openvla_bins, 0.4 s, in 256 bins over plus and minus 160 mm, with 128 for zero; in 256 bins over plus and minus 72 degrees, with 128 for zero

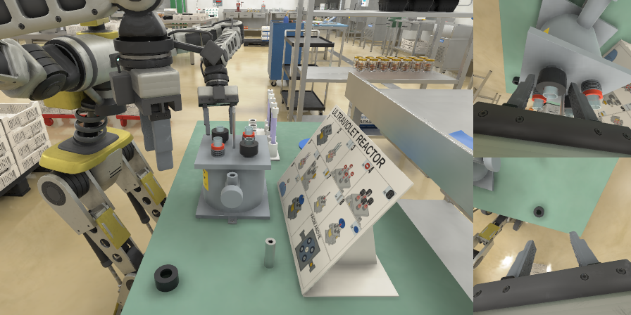R -113 -9 439, -1 89 46, 47 41 -78, 58. L -46 -77 865, 7 100 -5, 99 -6 13, 57. Base. Camera 523, 1 -89 -45

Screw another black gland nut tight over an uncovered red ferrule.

128 128 128 128 128 128 134 126 128 127 128 69 98 133 128 128 128
